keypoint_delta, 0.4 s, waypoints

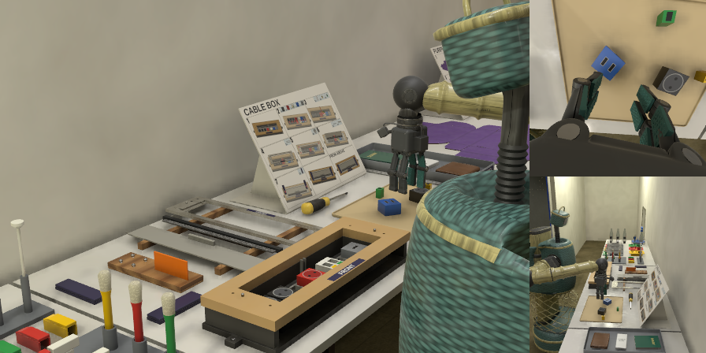R 350 612 1854, 0 100 -2, 76 1 64, 59. Base. Camera 698, -1 30 95, 100 2 0

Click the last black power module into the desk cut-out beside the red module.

R554516592499501506504499499 B500500500
